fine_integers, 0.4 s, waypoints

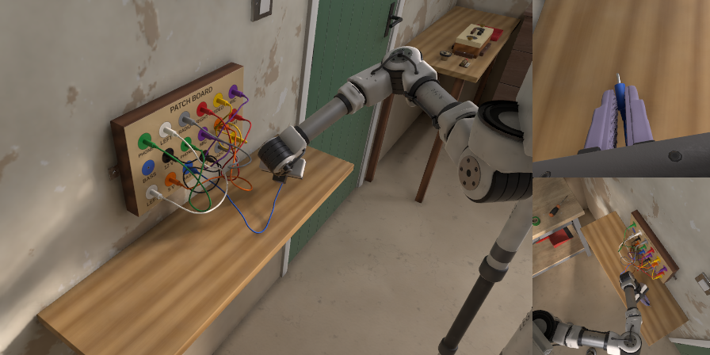R 683 -215 884, 6 -71 -70, -100 -8 0, 10. Base. Camera 417 737 1608, 26 -75 -61, -93 -36 5
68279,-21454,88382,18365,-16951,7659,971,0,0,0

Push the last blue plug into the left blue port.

67044,-17079,91350,23142,-14143,7482,0,2,-1,-1
